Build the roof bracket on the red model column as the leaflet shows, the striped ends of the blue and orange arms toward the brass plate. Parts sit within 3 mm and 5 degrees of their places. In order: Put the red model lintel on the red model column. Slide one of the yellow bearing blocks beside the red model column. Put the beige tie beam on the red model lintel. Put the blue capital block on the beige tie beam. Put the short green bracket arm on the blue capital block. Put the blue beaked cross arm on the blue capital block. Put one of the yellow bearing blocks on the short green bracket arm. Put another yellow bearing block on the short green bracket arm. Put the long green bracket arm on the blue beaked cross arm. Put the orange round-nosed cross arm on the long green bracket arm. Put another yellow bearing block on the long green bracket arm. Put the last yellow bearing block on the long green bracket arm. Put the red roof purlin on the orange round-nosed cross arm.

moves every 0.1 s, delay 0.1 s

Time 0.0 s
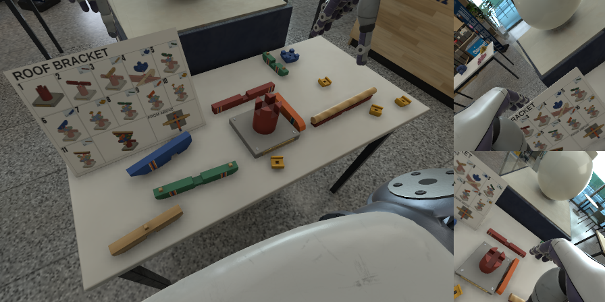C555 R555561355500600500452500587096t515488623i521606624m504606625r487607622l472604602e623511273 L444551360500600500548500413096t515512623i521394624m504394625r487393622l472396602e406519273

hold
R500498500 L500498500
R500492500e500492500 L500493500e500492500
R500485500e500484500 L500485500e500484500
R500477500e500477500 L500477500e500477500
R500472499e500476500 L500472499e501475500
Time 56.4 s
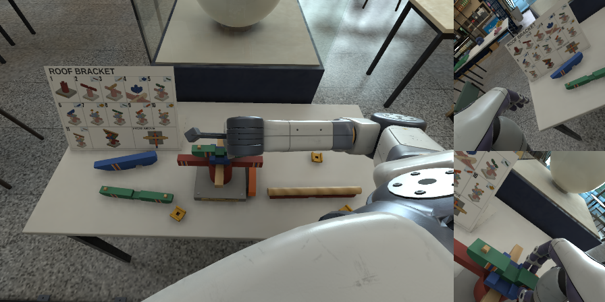C555 R503632343494600503499497600030t514524624i524569625m506569625r490542557l478541552e589596325 L380601272500600500516500401096t515512623i521394624m504394625r487393622l472396602e378553165

Rr500499503l501499505
R500498500r500501505l501499504
R500493500
R499485500m501501500r500501503l500499502
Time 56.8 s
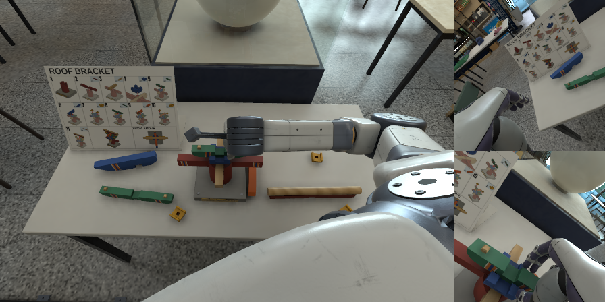C555 R503632343494600503499497600034t515522624i524571626m506571625r490541562l479540558e589596325 L380601272500600500516500401096t515512623i521394624m504394625r487393622l472396602e378553165

R497475501r500500502
R490470501t500498500i500502500m500502500l500500501e484494514
R480469503
R467476505t500498500i500503500m500502500r500499501
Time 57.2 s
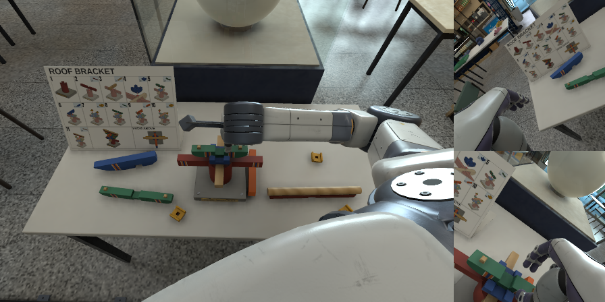C555 R501622344494600503499497600036t515521624i524572626m506573625r490541565l478539559e586594328 L380601272500600500516500401096t515512623i521394624m504394625r487393622l472396602e378553165

R455486507
R448498507i500501500
R445505507
R445511507500498500500
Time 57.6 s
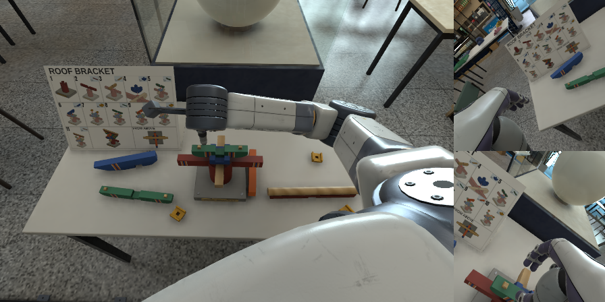C555 R483618346495600502499498600040t515520624i524575626m506574626r490540566l478539559e567596334 L380601272500600500516500401096t515512623i521394624m504394625r487393622l472396602e378553165

R446513508500497500500e453502503
R447516508500496499500e456500502
R446517508500495499500e457500499
R447520507500494499500e458501496
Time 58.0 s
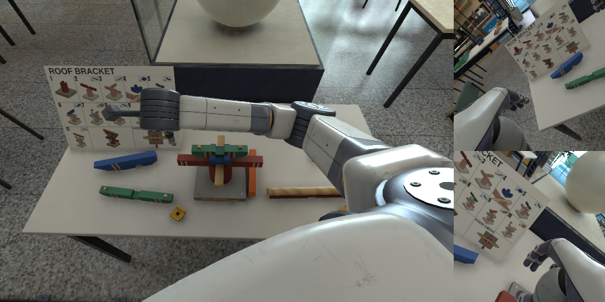C555 R462623348496600502495498600040t515520624i524575626m507574626r490540566l478539559e547598335 L380601272500600500516500401096t515512623i521394624m504394625r487393622l472396602e378553165

R447521507500495500500e459500494
R449523508500495500500
R449524508500495500500
R451526508500494499500
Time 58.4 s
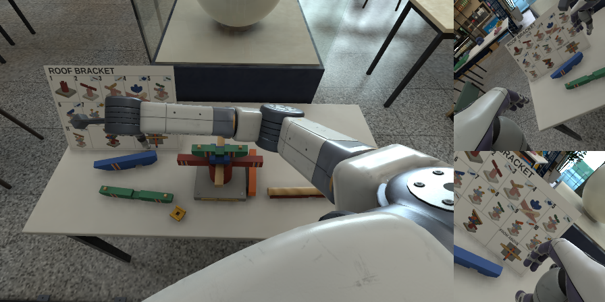C555 R442631351497600501488499599040t515520624i524575626m507574626r490540566l478539559e530597333 L380600272500600500516500401096t515512623i521394624m504394625r487393622l472396602e378553165

R451528507500494499500
R453532507500495500500
R456536506500495500500e462495481
R464538505500495500500e466490485
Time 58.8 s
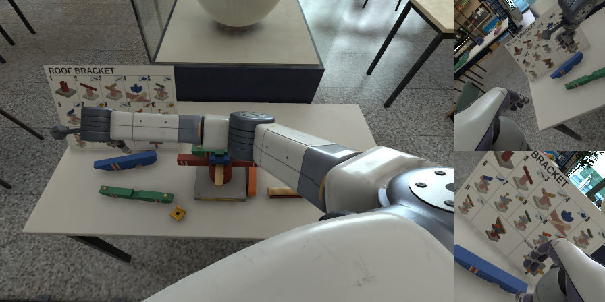C555 R423642353499600500481500598040t515520624i524575626m507574626r490540566l478539559e514597327 L380600272500600500516500401096t515512623i521394624m504394625r487393622l472396602e378553165

R474537504501496500500e472488489
R484532503501497500500e480491492
R493523502e489495495
R498513502e496498498
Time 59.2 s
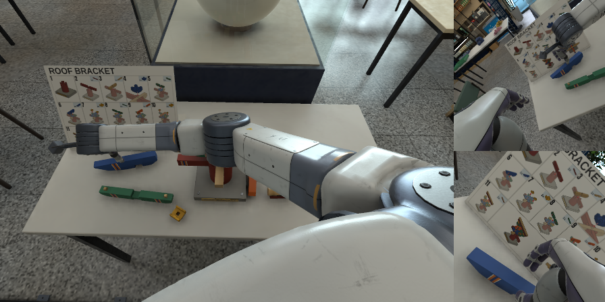C555 R413655354501600500476500597040t515520624i524575626m507574626r490540566l478539559e502593321 L380601272500600500516500401096t515512623i521394624m504394625r487393622l472396602e378553165

hold
hold
hold
R500505500
R500509500
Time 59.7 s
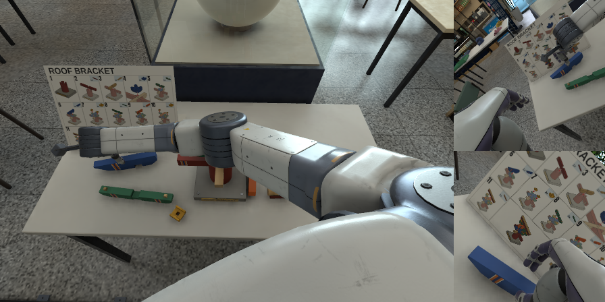C555 R413658355500600500476500597040t515520624i524575626m507574626r490540566l478539559e501592321 L380601272500600500516500401096t515512623i521394624m504394625r487393622l472396602e378553165

R500516499
R500520499
R500519500499500501500
R500513500
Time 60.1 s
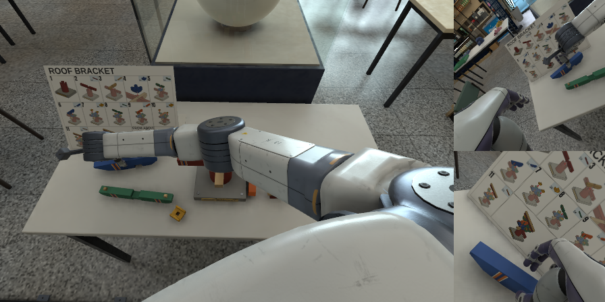C555 R413663354500600500476500597040t515520624i524575626m507574626r490540566l478539559e499594318 L380600272500600500516500401096t515512623i521394624m504394625r487393622l472396602e378553165

R500507500
hold
hold
Rt500505500i500493500m500494500
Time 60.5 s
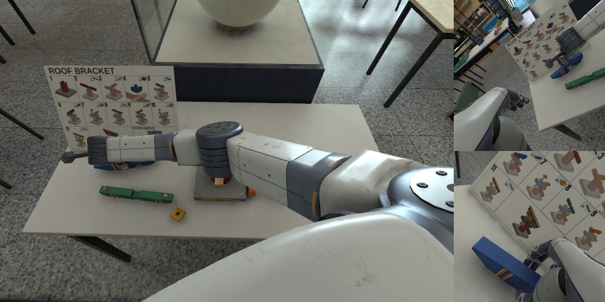C555 R413667355499600499476501597040t515520624i524575626m507574626r490540566l478539559e499595317 L380601272500600500516500401096t515512623i521394624m504394625r487393622l472396602e378553165

Rt500511500i500487500m500488500
Rt500511500
Rt500504499i500498499m500498499
Rt501508498i499498498m500498498r500500498l501500498
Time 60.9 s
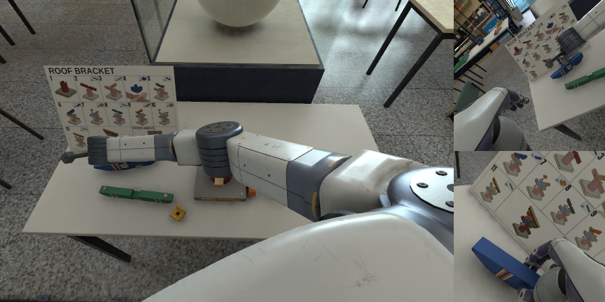C555 R413667355499600499476500597022t515528624i524564626m507565626r490540566l478539559e499595317 L380601272500600500516500401096t515512623i521394624m504394625r487393622l472396602e378553165

Rt501514496i499494498m499495497r500500497
R500499500t501514496i499493498m499493497r500500497l501500497
R500494500t501514496i499491498m499492497r500500497
R500487500500499500500r500500497l501500498
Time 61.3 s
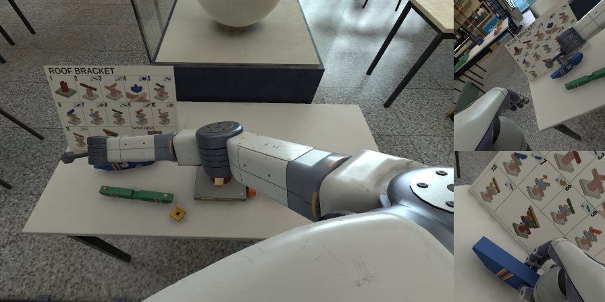C555 R413667354499600499476500597020t515530624i524565625m506565625r490540563l479539557e499595317 L380601272500600500516500401096t515512623i521394624m504394625r487393622l472396602e378553165

R502474500500496500500r500500497l500500498
R505462499500492500500m500493498r500500497l500500498e519484526
R512452498500487500500l500500498e531479535
R519448496500483500500r500501497l500501498e539478537
